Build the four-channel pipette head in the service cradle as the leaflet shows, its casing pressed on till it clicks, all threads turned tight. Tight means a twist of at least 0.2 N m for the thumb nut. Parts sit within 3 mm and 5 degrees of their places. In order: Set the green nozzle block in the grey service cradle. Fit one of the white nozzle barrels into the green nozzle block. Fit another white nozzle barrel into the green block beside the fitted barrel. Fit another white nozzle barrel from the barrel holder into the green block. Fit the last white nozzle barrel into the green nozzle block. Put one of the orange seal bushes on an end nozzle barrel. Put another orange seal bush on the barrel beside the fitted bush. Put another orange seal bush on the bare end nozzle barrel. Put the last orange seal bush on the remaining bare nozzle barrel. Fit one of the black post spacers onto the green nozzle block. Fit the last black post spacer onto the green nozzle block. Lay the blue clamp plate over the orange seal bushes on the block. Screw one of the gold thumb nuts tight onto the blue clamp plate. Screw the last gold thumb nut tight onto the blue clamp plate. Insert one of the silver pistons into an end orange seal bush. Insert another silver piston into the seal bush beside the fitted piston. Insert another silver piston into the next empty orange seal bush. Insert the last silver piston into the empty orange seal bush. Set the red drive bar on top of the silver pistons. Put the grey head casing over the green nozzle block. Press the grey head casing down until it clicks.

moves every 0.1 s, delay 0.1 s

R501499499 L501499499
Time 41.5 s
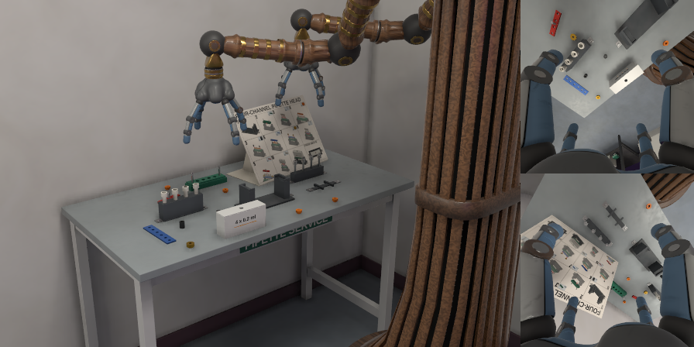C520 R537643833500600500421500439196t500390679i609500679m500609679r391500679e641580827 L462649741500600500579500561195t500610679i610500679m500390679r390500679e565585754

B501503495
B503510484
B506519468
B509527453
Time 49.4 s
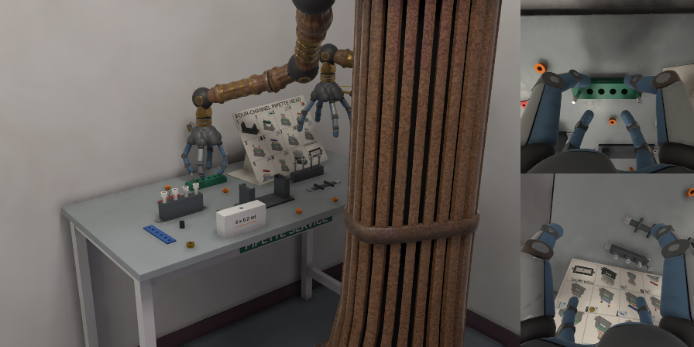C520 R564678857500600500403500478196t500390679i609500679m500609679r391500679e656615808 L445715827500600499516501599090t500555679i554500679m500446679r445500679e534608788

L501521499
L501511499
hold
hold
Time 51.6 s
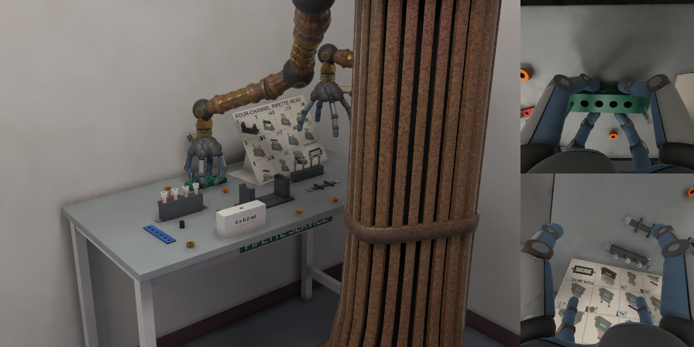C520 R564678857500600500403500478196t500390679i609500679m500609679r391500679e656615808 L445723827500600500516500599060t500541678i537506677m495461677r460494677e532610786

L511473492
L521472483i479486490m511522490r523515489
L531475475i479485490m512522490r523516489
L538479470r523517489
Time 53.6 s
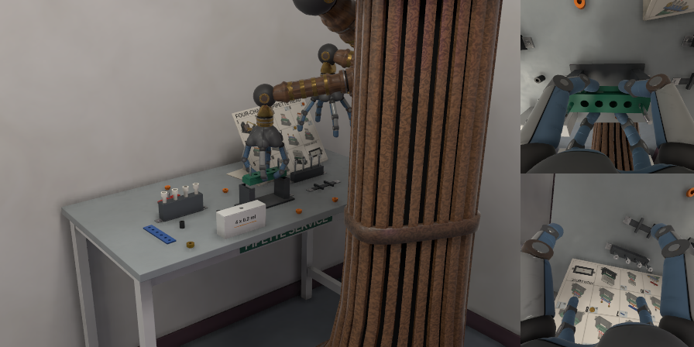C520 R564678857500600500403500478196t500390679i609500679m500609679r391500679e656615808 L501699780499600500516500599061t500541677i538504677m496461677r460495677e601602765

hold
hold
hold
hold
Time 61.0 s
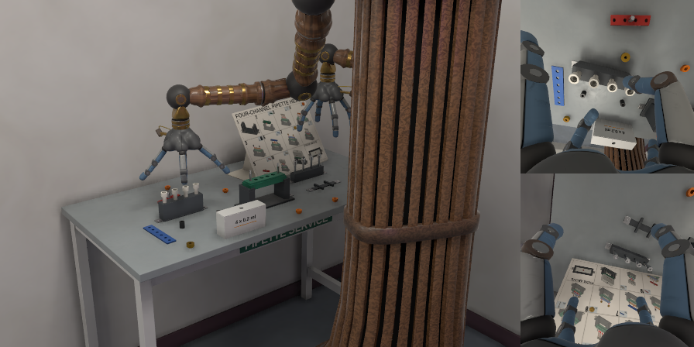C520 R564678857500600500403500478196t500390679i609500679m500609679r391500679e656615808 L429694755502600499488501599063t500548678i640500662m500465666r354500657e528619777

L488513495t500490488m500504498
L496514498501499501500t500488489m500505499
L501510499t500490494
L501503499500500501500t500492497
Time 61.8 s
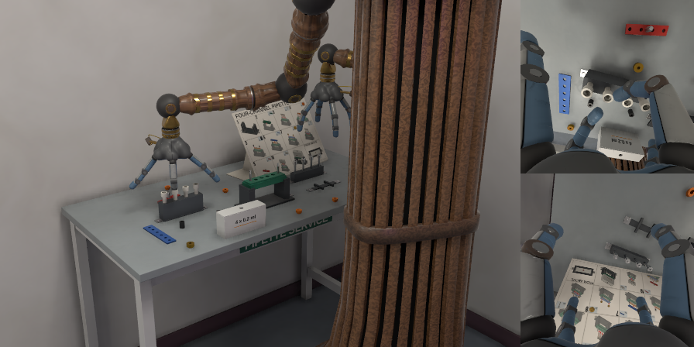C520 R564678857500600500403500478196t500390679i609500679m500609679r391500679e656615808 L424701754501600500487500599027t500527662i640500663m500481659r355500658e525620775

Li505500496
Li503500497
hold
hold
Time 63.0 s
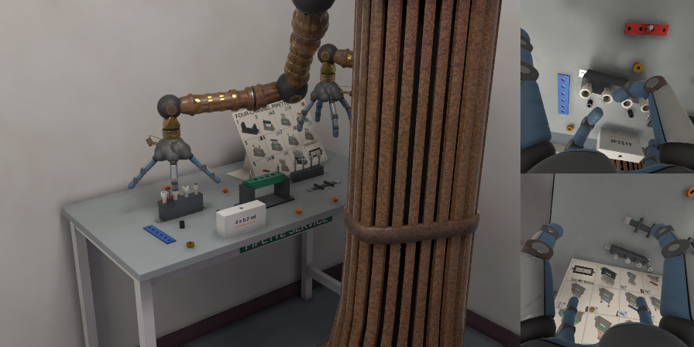C520 R564678857500600500403500478196t500390679i609500679m500609679r391500679e656615808 L424703754501600500487500599032t500526663i646500657m500475662r354500657e525621774

L502512500
L502507500
hold
hold
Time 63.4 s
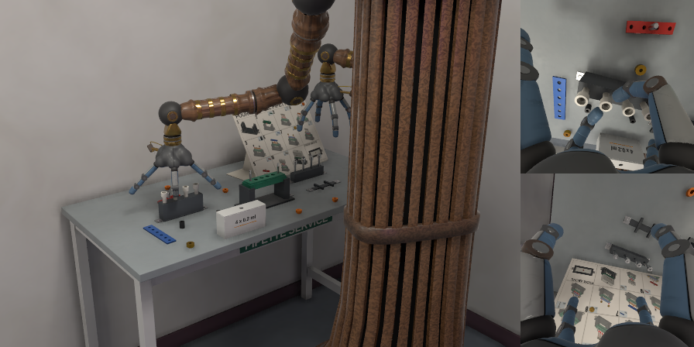C520 R564678857500600500403500478196t500390679i609500679m500609679r391500679e656615808 L425707754500600500487500599032t500526663i646500657m500475662r354500657e526622773

hold
Lt500495500m500504500
hold
Lt500495500m500505500
Lt500495500m500505500
Lt500495500m500505500
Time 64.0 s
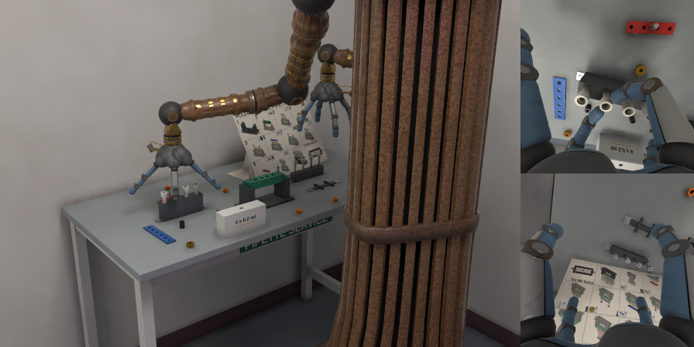C520 R564678857500600500403500478196t500390679i609500679m500609679r391500679e656615808 L425707754500600500487500599022t500520663i646500657m500479663r354500657e526622773

Lt500495500m500505500
Lt500499499i499500501m500503498r501500501
Lt500497496i494500505m500507494r504500504
Lt500494494i493500506m500512491r507500506
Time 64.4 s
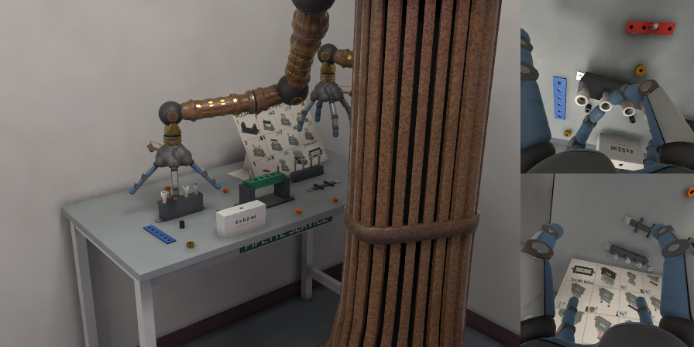C520 R564678857500600500403500478196t500390679i609500679m500609679r391500679e656615808 L425707754500600500487500599017t500518663i646500658m500481663r354500658e526622773

Li492500506m500511492r509500507
Lt500493495i492500506r510500508
Li492500506m500510494r507500505
L501492499i492500505r503500502
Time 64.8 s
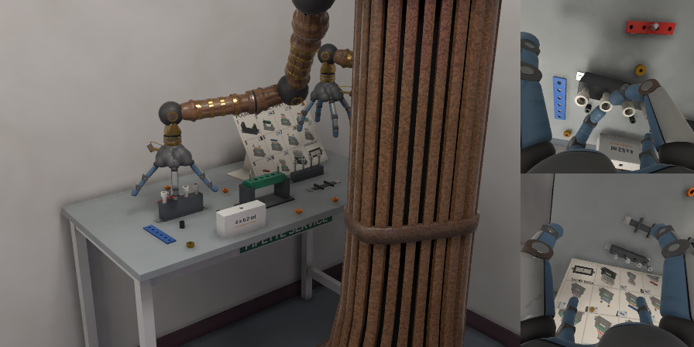C520 R564678857500600500403500478196t500390679i609500679m500609679r391500679e656615808 L425707754500600500487500599015t500518662i636500665m500483661r368500669e526622773

L501480499i492500505r502500501
L501466500i492500505r503500502
L502454500i492500505r504500502
L502448500i491500505r504500502
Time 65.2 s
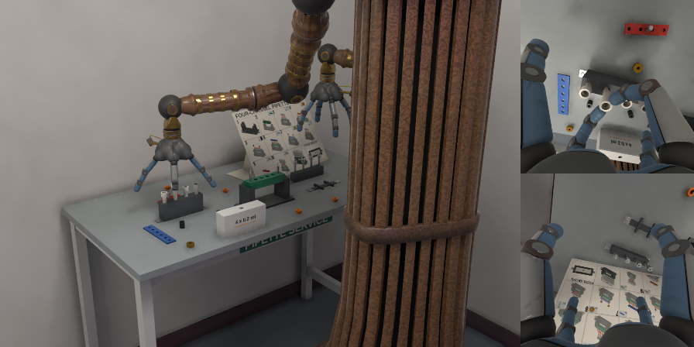C520 R564678857500600500403500478196t500390679i609500679m500609679r391500679e656615808 L425697754499600500487500599015t500517662i626500672m500482662r371500671e527619777

L502448500i492500504r503500502
L507455502r505500502
L517468505i496500502
L530482510
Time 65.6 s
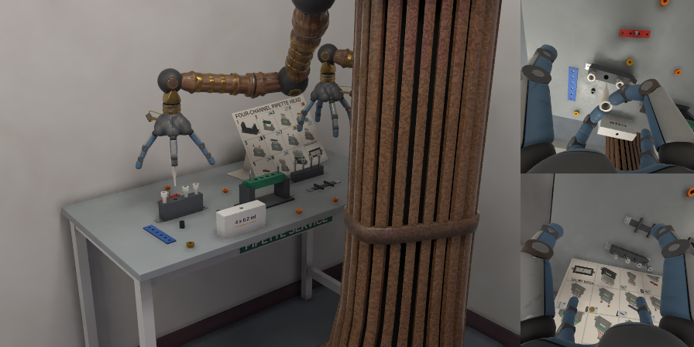C520 R564678857500600500403500478196t500390679i609500679m500609679r391500679e656615808 L426676755499600500487500599015t500517662i618500676m500482662r377500674e529614782

L542493515r505500502
L550499518
L553502519
L553503519500500499500
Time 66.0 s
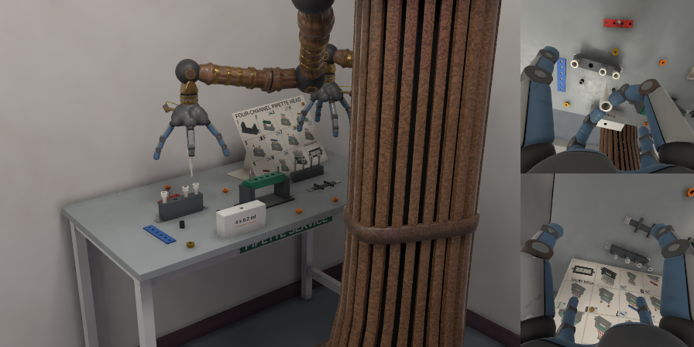C520 R564678857500600500403500478196t500390679i609500679m500609679r391500679e656615808 L445674762499600500487500599015t500517662i616500677m500482662r382500676e550612782

L552503519
L552503519
L552503519e553486492
L552503519e552484489
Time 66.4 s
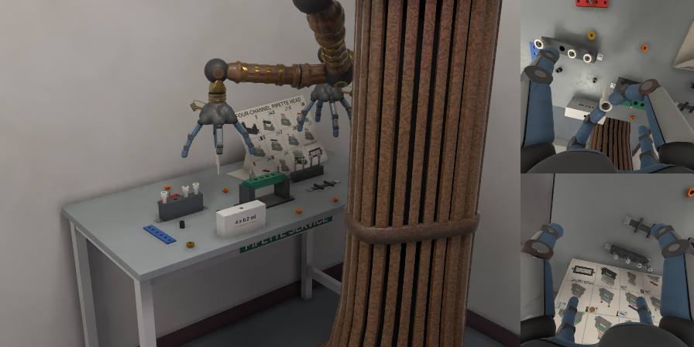C520 R564678857500600500403500478196t500390679i609500679m500609679r391500679e656615808 L467675770499600500487500599015t500517662i616500677m500482662r383500676e575607779

L552502519e550481488
L551502519e548478487
L551503519e546478485
L549502518e542478484
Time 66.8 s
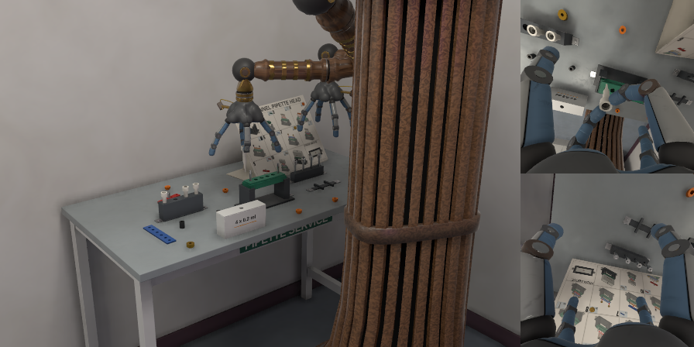C520 R564678857500600500403500478196t500390679i609500679m500609679r391500679e656615808 L490677779499600500487500599015t500517662i616500677m500482662r383500676e597598772

L545502516e536479484
L535504513e526484486
L523508509
L511509504
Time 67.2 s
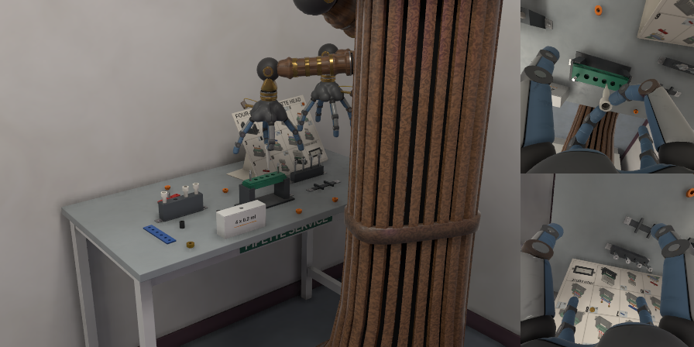C520 R565678857500600500403500478196t500390679i609500679m500609679r391500679e656615808 L508678785499600500487500599015t500517662i616500677m500482662r383500676e609591765

hold
L500501499
hold
hold
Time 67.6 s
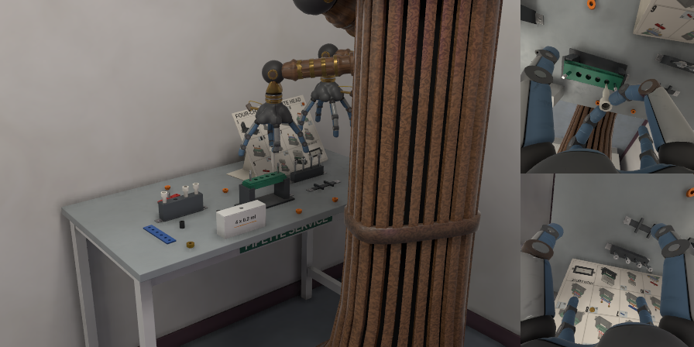C520 R564678857500600500403500478196t500390679i609500679m500609679r391500679e656615808 L510680786500600500487500599015t500517662i616500677m500482662r383500676e610591765

hold
L499499499
hold
L497500499
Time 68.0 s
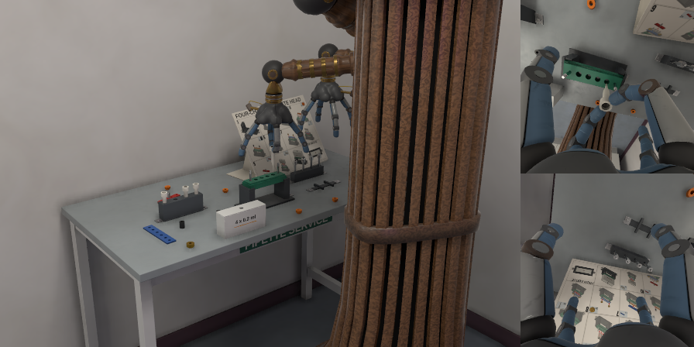C520 R564678857500600500403500478196t500390679i609500679m500609679r391500679e656615808 L510680786500600500487500599015t500517662i616500677m500482662r383500676e610591765

hold
hold
hold
L500504499501500502500
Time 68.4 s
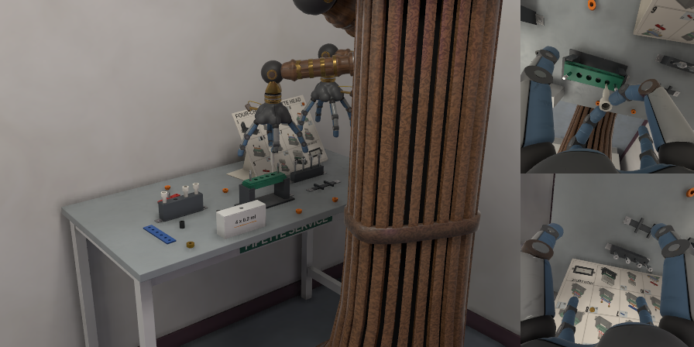C520 R564678857500600500403500478196t500390679i609500679m500609679r391500679e656615808 L509680786500600500487500599015t500517662i616500677m500482662r383500676e609591765

L501511499502500503500
L501521499
L500530499
L499535499
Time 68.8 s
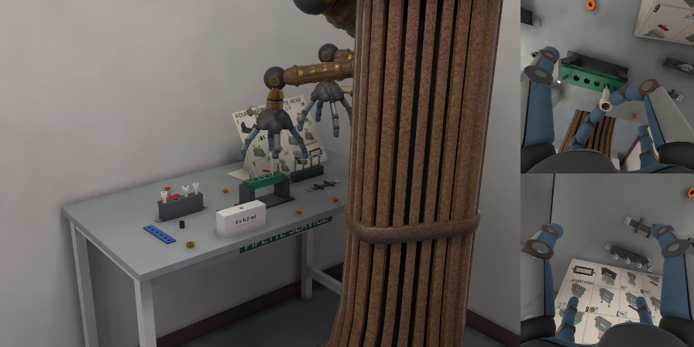C520 R565678857500600500403500478196t500390679i609500679m500609679r391500679e656615808 L509689786497600501487498599015t500517662i616500677m500482662r383500676e610594763

L499535498e493516494
L500528498
L500520498
L500510498
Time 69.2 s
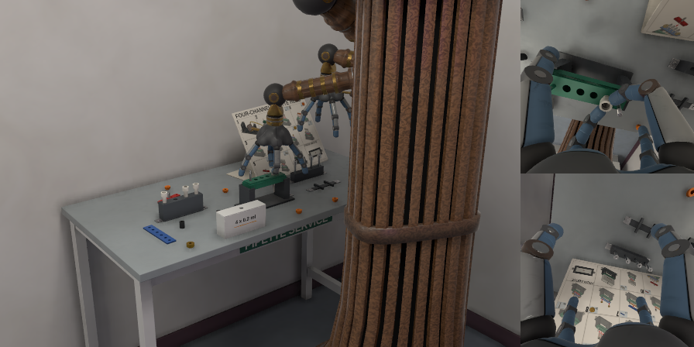C520 R564678857500600500403500478196t500390679i609500679m500609679r391500679e656615808 L509702786497600501487498599015t500517662i616500677m499482662r383500676e607599761

hold
hold
Lt500495497m500508495r501500501
Lt500498499m500503498r501500500
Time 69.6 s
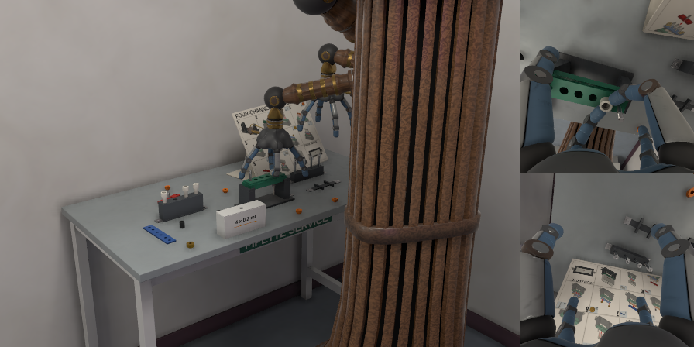C520 R564678857500600500403500478196t500390679i609500679m500609679r391500679e656615808 L509703786497600502487498599016t500518662i616500677m499482662r383500677e607599760

L499500499t500501500m500499500r500500499
Lr499500500
Lt500502499m500498499r499500500
L499497499t500502499m500498499
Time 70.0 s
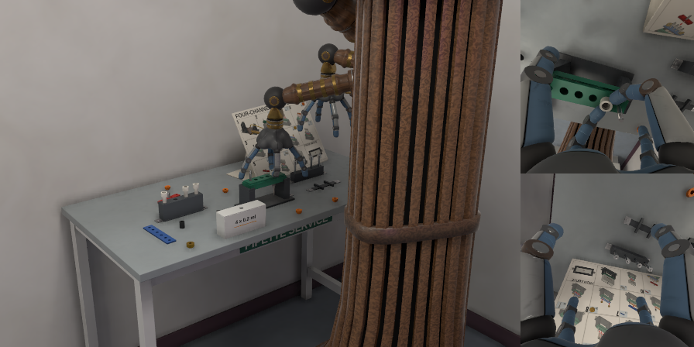C520 R564678857500600500403500478196t500390679i609500679m500609679r391500679e656615808 L509703786497600502487498599019t500520662i616500677m499481662r383500676e607599760

L499486499t500506500i506500497m500494500r495500498
L499474499i517500491r483500491
L493464497i520500488m501496501r482500489e501491508
L484461494500499500500i519500487r485500490e494495512
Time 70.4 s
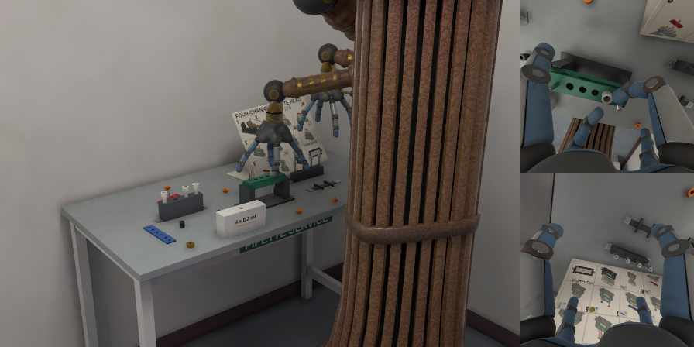C520 R564678857500600500403500478196t500390679i609500679m500609679r391500679e656615808 L508693786497600502487498599030t500525662i630500670m499475662r369500670e608596762

L470471490500497499500i514500490r489500491e479503520
L457484486500496499500i510500492r490500492e464513524
L448496483500496499500r492500494e454520524
L445502483500496499500i503500497e448522522
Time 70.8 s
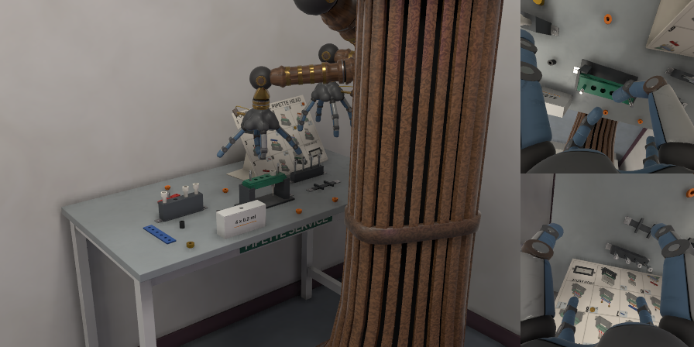C520 R565678857500600500403500478196t500390679i609500679m500609679r391500679e656615808 L492684781498600502482498598031t500525662i644500659m500475662r356500659e596600771

L445504483500496499500e446522519
L446504482500496500500
L447504482500496500500r498500498
L447504483500496500500
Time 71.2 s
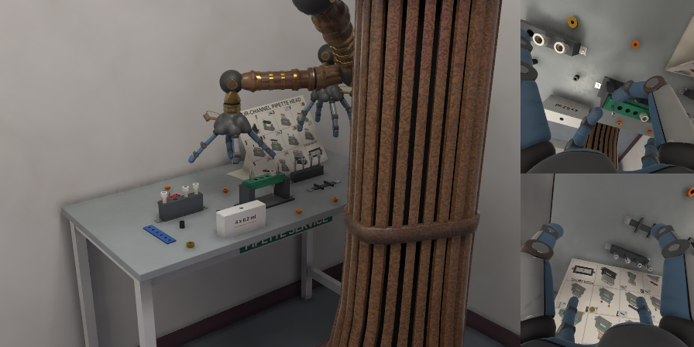C520 R564678857500600500403500478196t500390679i609500679m500609679r391500679e656615808 L468686774499600501476499597031t500525662i646500658m500475662r356500660e572609778

L447504483500496500500
L449506483500496500500r497500497
L457514486500497500500e455513498
L468523490500498501500
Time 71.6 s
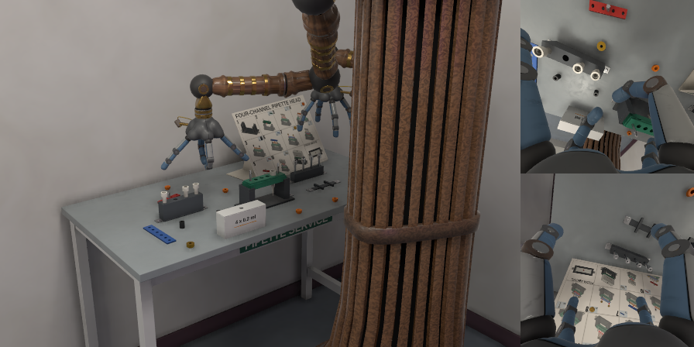C520 R564678857500600500403500478196t500390679i609500679m500609679r391500679e656615808 L446690768501600500471501596031t500525662i646500657m500475662r356500660e548615781

L482527494
L494524498
L501514500
L502504500501500501500
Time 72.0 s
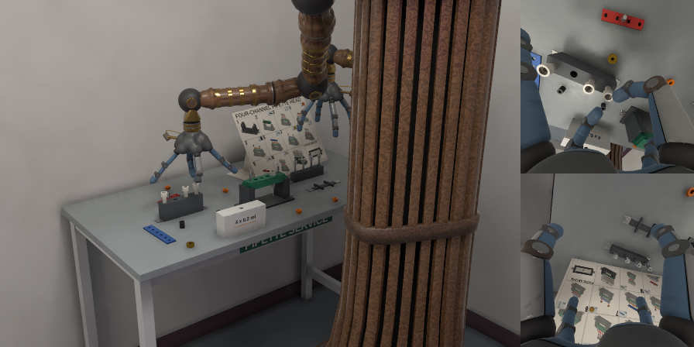C520 R564678857500600500403500478196t500390679i609500679m500609679r391500679e656615808 L441700766501600500470501595031t500525662i646500657m500475662r356500660e543618778

hold
L501499499
hold
hold
hold
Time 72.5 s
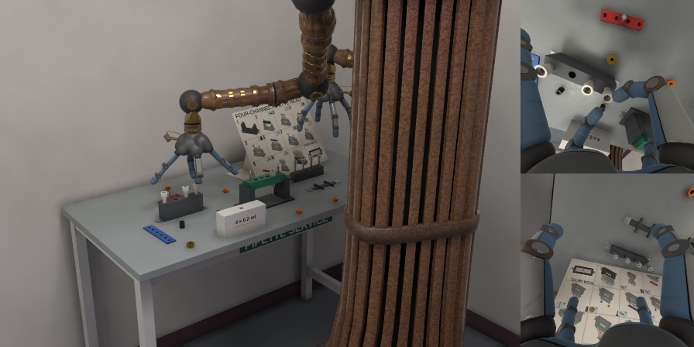C520 R564678857500600500403500478196t500390679i609500679m500609679r391500679e656615808 L441700766500600500470500595031t500525662i646500657m500475662r356500660e543618778

hold
L502499499
L503499499
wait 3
L501506500
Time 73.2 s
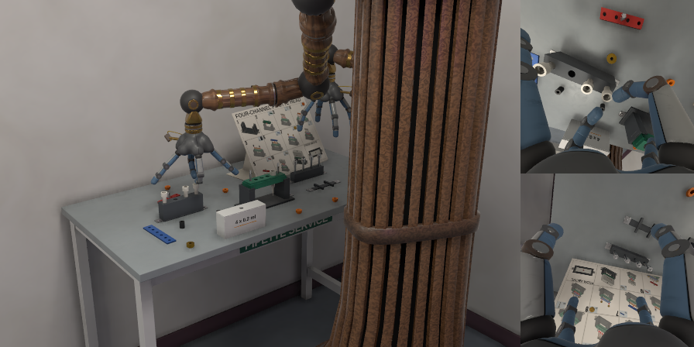C520 R564678857500600500403500478196t500390679i609500679m500609679r391500679e656615808 L441700766500600500470500595031t500525662i646500657m500475662r356500660e544618778

L501513500
L501515499
L500513499
L500508499
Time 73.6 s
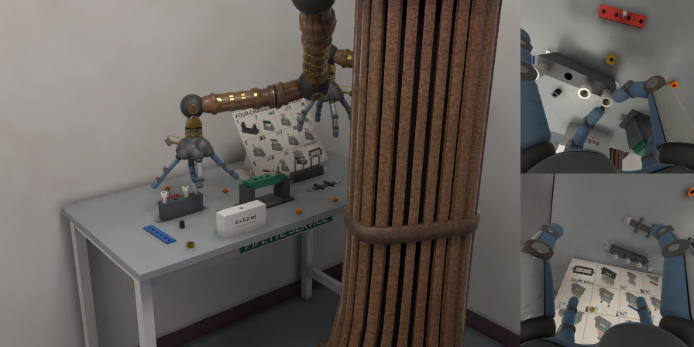C520 R564678857500600500403500478196t500390679i609500679m500609679r391500679e656615808 L441706766500600500470500595031t500525662i646500657m500475662r356500660e543619777

L501502499
hold
hold
Lt500496501m500504501r498500498
hold
